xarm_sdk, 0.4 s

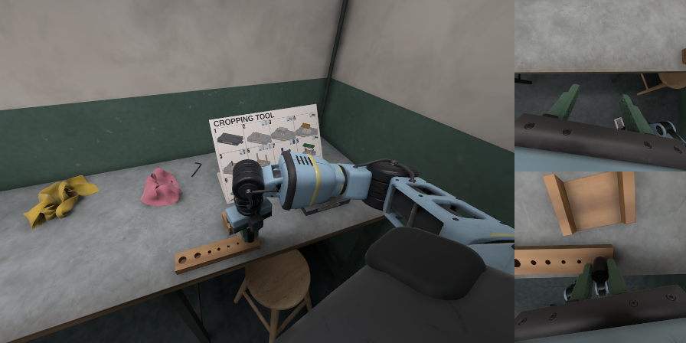R 462 -200 50, 0 0 -100, -3 -100 0, 24. L 461 329 146, 42 -20 -89, -44 -90 0, 68. Base. Head -32 39. Camera 176 -45 548, 66 -41 -63, -53 -85 0
right.set_servo_cartesian([462.3, -200.2, 50.2, -179.9, 0.3, -1.6])
right.set_gripper_position(188)
left.set_servo_cartesian([461.5, 329.4, 145.9, -179.9, -27.6, -26.1])
left.set_gripper_position(524)
base.move(0.0, 0.0, 0.0)
head.move(-32.0, 39.1)

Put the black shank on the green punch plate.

right.set_servo_cartesian([446.1, -254.8, 97.4, -179.9, 0.1, 1.7])
right.set_gripper_position(0)
left.set_servo_cartesian([461.3, 329.5, 146.2, -179.9, -27.6, -26.1])
base.move(0.0, -0.2, 0.0)
